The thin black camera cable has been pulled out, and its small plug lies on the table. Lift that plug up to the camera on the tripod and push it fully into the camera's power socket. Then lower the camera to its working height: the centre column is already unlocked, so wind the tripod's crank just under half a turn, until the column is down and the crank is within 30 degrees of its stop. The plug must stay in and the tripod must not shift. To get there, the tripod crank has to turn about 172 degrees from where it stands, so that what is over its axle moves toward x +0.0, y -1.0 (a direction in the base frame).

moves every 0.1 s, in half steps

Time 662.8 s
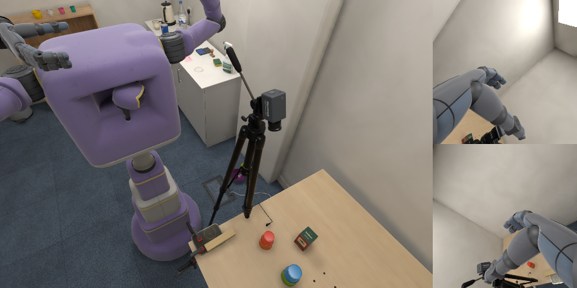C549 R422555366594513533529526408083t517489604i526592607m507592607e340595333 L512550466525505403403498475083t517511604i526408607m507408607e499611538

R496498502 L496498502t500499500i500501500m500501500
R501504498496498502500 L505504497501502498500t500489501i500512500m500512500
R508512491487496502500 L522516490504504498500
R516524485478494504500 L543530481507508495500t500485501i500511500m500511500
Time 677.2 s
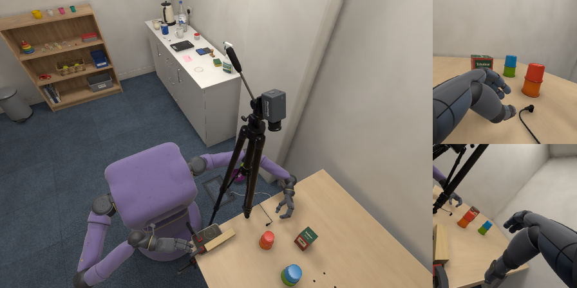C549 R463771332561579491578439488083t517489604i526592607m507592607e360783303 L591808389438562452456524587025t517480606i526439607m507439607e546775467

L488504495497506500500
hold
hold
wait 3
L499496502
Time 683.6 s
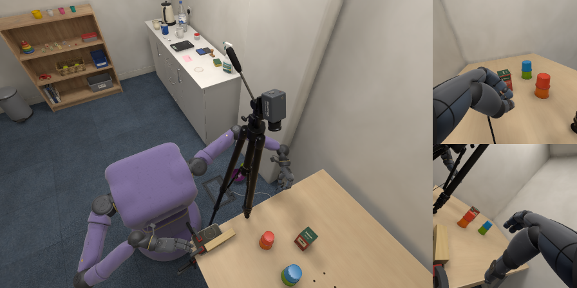C549 R463771332561579491578438488083t517489604i526592607m507592607e360784303 L590775413466582453438518576002t519469605i526452606m507452606e530749491

hold
hold
Lt493485494
hold
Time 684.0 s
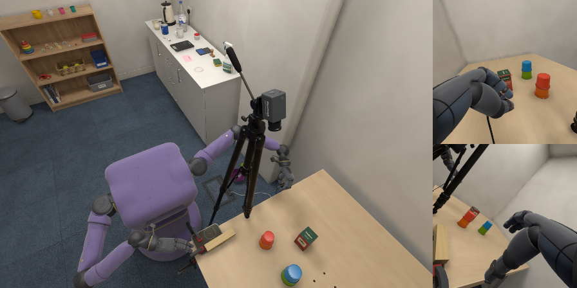C549 R463771332561579491578438488083t517489604i526592607m507592607e360784303 L590775413466582453438518576003t517470606i526452606m507452606e530749491

hold
hold
hold
hold
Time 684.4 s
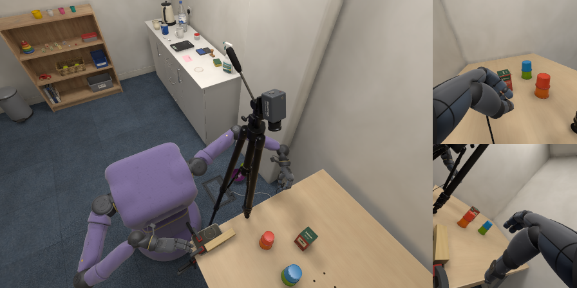C549 R463771332561579491578439488083t517489604i526592607m507592607e360784303 L590775413466582453438518576003t517471606i526452606m507452606e530749491

hold
hold
hold
hold
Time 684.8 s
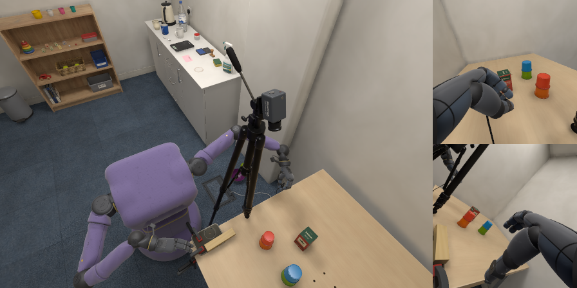C549 R463771332561579491578439488083t517489604i526592607m507592607e360784303 L590775413466582453438518576003t517471606i526452606m507452606e530749491

hold
hold
hold
hold
